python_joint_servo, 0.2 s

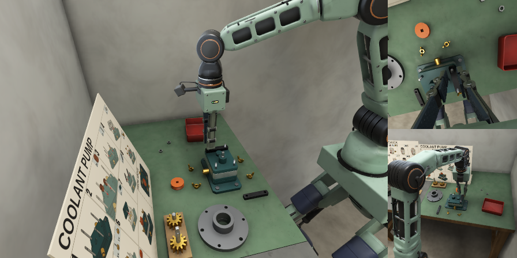R joints 2 22 -16 90 6 69 -19, 514 -124 111, 0 0 -100, -1 -100 0, 22. Torso joints 243. Base. Camera 687 426 522, -19 -82 -54, -97 23 -2
arm.servo_j([0.040, 0.386, -0.276, 1.577, 0.111, 1.199, -0.325])
arm.gripper.move(0.022)
torso.move(0.243)
base.move(0.000, 0.000, 0.000)

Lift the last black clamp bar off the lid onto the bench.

arm.servo_j([0.038, 0.386, -0.276, 1.586, 0.109, 1.188, -0.322])
